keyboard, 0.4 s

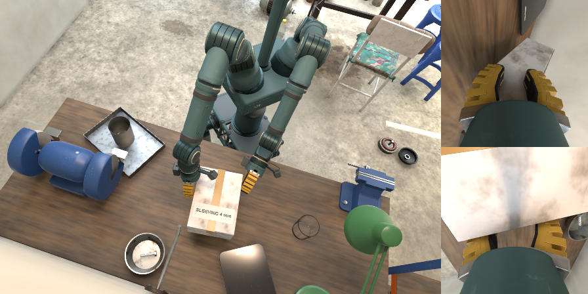R -15 999 371, 9 98 -17, -17 -15 -97, 61. L 180 1005 365, -43 48 -76, -9 -87 -49, 36. Camera 1124, 8 88 47, 100 -9 0

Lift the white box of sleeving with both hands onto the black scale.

R> d35 s70 q5 x1 L> d35 r1 s57 q5 x2
